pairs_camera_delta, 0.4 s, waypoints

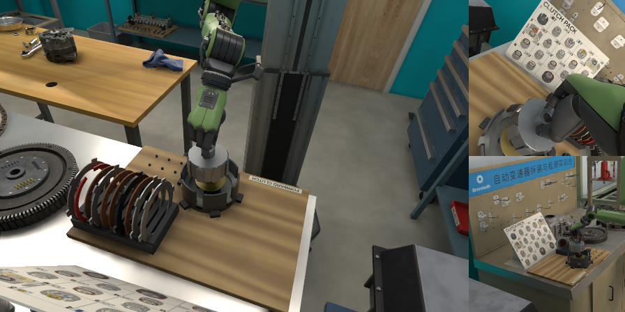R -59 -16 676, -12 74 67, -28 62 -73, 14, tips 16 26 124, 16 66 125, 7 45 63, -10 43 55. Base. Camera 617, 7 -75 -66

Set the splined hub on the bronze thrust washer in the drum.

position x=+5 y=-11 z=+10 rotation rx=+0.3 ry=-0.1 rz=-0.6 grip=-14 thumb thumb_x=+4 thumb_y=+36 thumb_z=-15 index index_x=+5 index_y=-34 index_z=-16 middle middle_x=+0 middle_y=+0 middle_z=+0 ring ring_x=+0 ring_y=+0 ring_z=+0
